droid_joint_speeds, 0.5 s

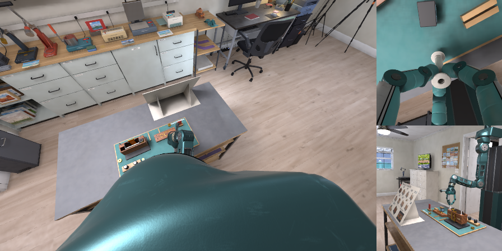R joints 22 -5 112 33 -84 126, 385 -59 86, 0 0 -100, -82 -58 0, 8, tips 0 -10 152, 11 6 152, -11 7 152. Torso joints 841. Base. Camera 92 -23 858, 46 -18 -87, -35 -94 0

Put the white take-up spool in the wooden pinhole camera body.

[0.00, -0.01, 0.13, 0.02, -0.07, 0.01, 1.00, 0.000, -0.002, 0.000, 0.000, 0.000, 0.000, 0.000, 0.000, 0.000, 0.000, 0.000, 0.000, 0.000]
